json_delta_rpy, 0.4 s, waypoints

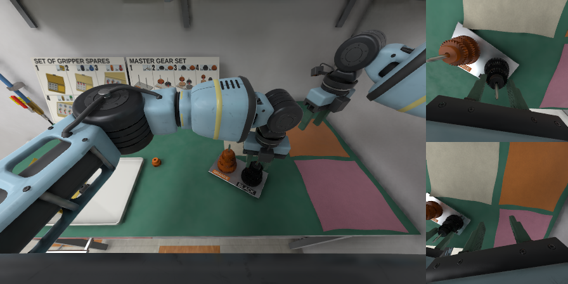R 544 -318 1003, 0 0 -100, 35 -94 0, 53. L 439 -140 921, -1 0 -100, -17 -98 0, 44. Base. Head 0 49. Camera 191 0 1312, 66 0 -75, 0 -100 0

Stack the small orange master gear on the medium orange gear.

{"left": {"position": {"x": 1.1, "y": 3.9, "z": 37.9}}, "base": {"forward": 0.0, "left": 0.1, "turn_left": 0.0}, "head": {"pan": -0.1, "tilt": 0.0}}
